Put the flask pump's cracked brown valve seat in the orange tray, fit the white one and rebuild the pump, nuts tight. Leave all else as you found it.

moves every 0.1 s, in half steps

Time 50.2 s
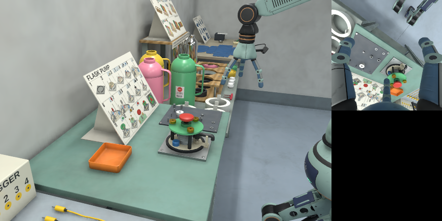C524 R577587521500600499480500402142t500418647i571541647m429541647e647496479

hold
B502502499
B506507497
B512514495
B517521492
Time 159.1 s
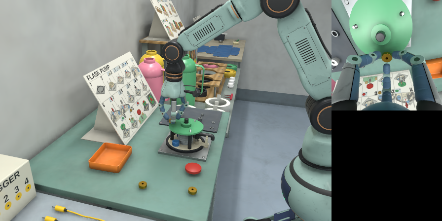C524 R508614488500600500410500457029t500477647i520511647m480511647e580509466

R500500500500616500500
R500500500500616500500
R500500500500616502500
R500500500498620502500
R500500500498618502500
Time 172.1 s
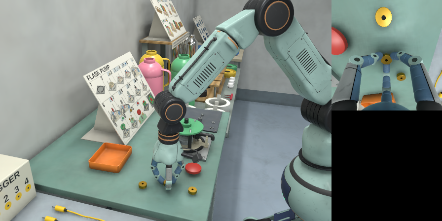C524 R503638425500600500417500445020t500481646i515508646m484508646e565518444

hold
hold
Rt500506498i494495497m505497498
Rt500499500i499500500m501500500
Rt500498500i502501500m498501500
Rt500496500i503502500m497502500
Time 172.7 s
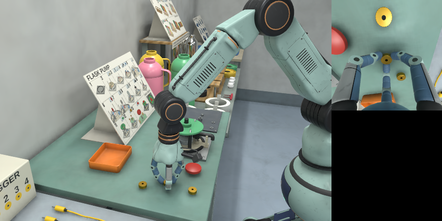C524 R503638425500600500417500445023t500480647i517510646m483509646e565518444

Rt500494500i506503500m494503500
Ri506503500m495504500
Rt500495500i504502500
hold
R500490500
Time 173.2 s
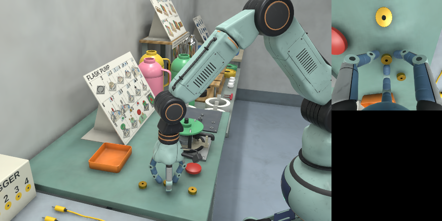C524 R503638425500600500417500445036t500473646i523513646m478513646e565518444

R500468500t500500501
R504448508t500501500
R507436520500502500500
R514438545500506500500t500506500i496498501m503498501
R520448571500510500500t500505500
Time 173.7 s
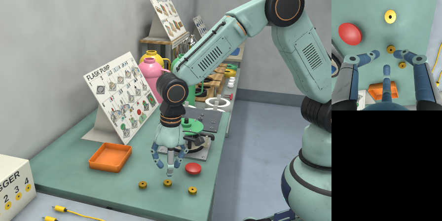C524 R504627428500600500416500446036t500473647i523513646m477513646e573512447

R526456589500512500500t500504500m504498500
R527462597500512498500t500504499i495497498m505497498
R529466600500512498500t500501500i499500500m501499500
R529466598502512500500
R529464600502512500500
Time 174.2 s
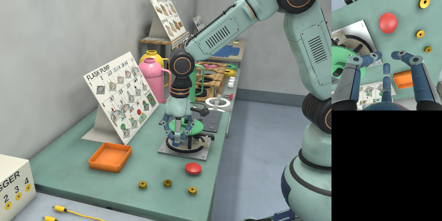C524 R511615453499600499411499455025t500479646i518510646m482510646e585505456

R529464598502512498500t500499500i501500500
R527466597502512498500
R527466597502512498500
R524478579502510500500
R517502555502508500500
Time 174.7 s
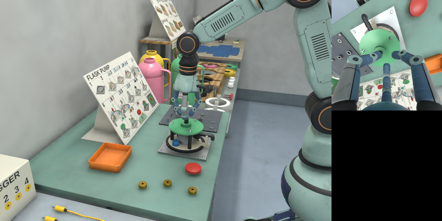C524 R519606480499600500406499466027t500478646i519511647m481511647e593502461

R507514526
R501510510
R500502502
hold
hold
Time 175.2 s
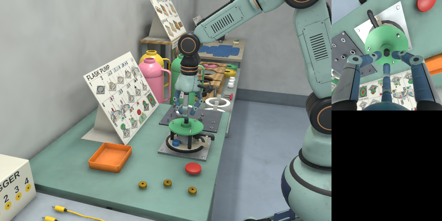C524 R520607485499600500405500468027t500478646i519511647m481511647e593502462

R502512498
R502526498
R502530500
R500528500498500498500
R500516500
